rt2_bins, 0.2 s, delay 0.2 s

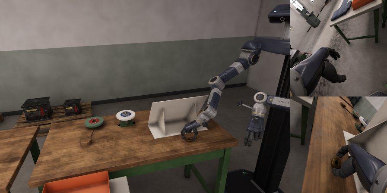R 614 -42 23, 0 0 -100, 86 -50 0, 46, tips 15 17 124, 24 79 125, 7 78 125, -10 40 66, -21 39 59. L 403 231 150, -1 0 -100, -76 -65 1, 66, tips 15 -6 124, 24 -87 125, 6 -87 125, -9 -40 66, -21 -39 59. Base. Camera 1157 928 782, -22 -90 -38, -97 25 -3

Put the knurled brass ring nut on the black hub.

0 128 128 128 128 128 128 148 128 131 128 128 125 128 128 125 128 128 128 128 128 128 128 128 128 128 128 128 128 80 128 128 128 128 128 128 128 128 128 128 128 128 128 128 128 128 128 128
